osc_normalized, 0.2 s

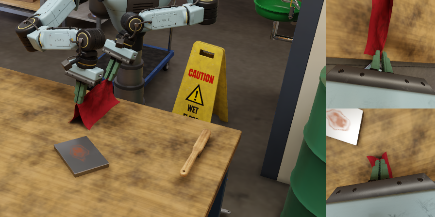R 500 -378 95, 4 -20 -98, -76 -64 10, 2. L 380 -233 97, 14 -43 -89, -76 -63 19, 7. Camera 1809 -737 885, -76 39 -51, 41 91 8

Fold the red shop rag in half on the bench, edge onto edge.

[-0.051, -0.044, 0.133, -0.060, 0.063, -0.012, 0.99, -0.054, -0.047, 0.138, -0.099, 0.124, 0.006, 0.90]
